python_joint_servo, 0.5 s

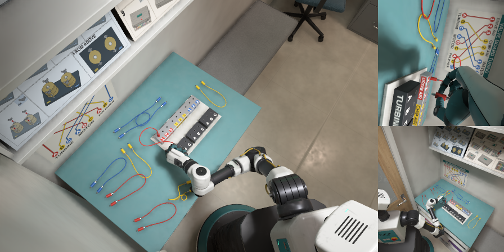R joints -10 35 123 -30 -88 5, 339 -505 97, -20 -83 -51, 97 -25 4, 1, tips 17 33 107, 20 55 111, 7 45 64, -10 42 57, -22 41 52. Torso joints 339. Base. Camera 426 -96 1272, -13 -39 -91, -98 21 5
arm.servo_j([-0.177, 0.619, 2.151, -0.527, -1.545, 0.084])
arm.gripper.move(0.001)
arm.move_thumb(0.017, 0.033, 0.107)
arm.move_index(0.020, 0.055, 0.111)
arm.move_middle(0.007, 0.045, 0.064)
arm.move_ring(-0.010, 0.042, 0.057)
arm.move_little(-0.022, 0.041, 0.052)
torso.move(0.339)
base.move(0.000, 0.000, 0.000)

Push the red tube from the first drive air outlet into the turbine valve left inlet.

arm.servo_j([0.164, 0.948, 2.180, 0.379, -1.740, 0.068])
arm.gripper.move(0.000)
arm.move_thumb(0.018, 0.041, 0.102)
arm.move_index(0.021, 0.045, 0.105)
arm.move_ring(-0.010, 0.043, 0.056)
arm.move_little(-0.022, 0.042, 0.051)
